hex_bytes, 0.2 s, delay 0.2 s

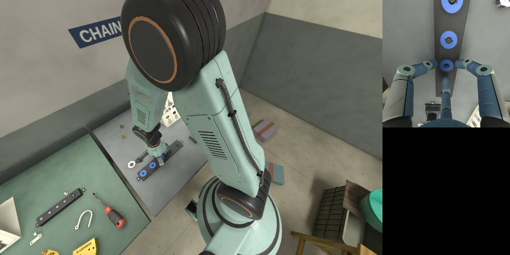R -157 636 271, 1 100 0, -34 0 94, 41, tips 0 -29 147, 24 14 146, -25 14 147. Base. Camera 672, 0 82 58, 100 0 0

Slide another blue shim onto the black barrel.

7FE801805800800800B5D800800800800800800800800800800800800
